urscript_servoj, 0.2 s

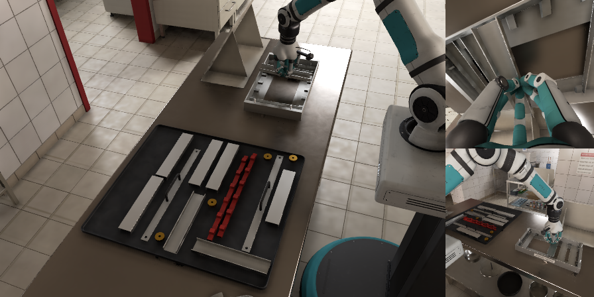R joints 40 45 86 -5 44 -54, 541 -418 66, 4 -11 -99, 95 31 0, 3, tips 0 -8 146, 12 -3 145, 8 9 146, -5 7 147, -10 -3 147. Torso joints 742. Base. Camera 279 907 933, 27 -67 -69, -94 -34 -4
servoj([0.6930, 0.7858, 1.4932, -0.0891, 0.7609, -0.9474])
rq_move(250)
set_thumb([0.000, -0.008, 0.146])
set_index([0.012, -0.003, 0.145])
set_middle([0.008, 0.009, 0.146])
set_ring([-0.005, 0.007, 0.147])
set_little([-0.010, -0.003, 0.147])
set_torso([0.742])
set_base([0.000, 0.000, 0.0000])

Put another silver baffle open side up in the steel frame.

servoj([0.6959, 0.7928, 1.5021, -0.0903, 0.7436, -0.9481])
rq_move(255)
set_thumb([0.000, 0.002, 0.140])
set_index([-0.001, 0.000, 0.138])
set_middle([-0.001, -0.001, 0.138])
set_ring([0.004, -0.006, 0.137])
set_little([0.007, 0.002, 0.137])
set_base([0.000, 0.000, 0.0001])
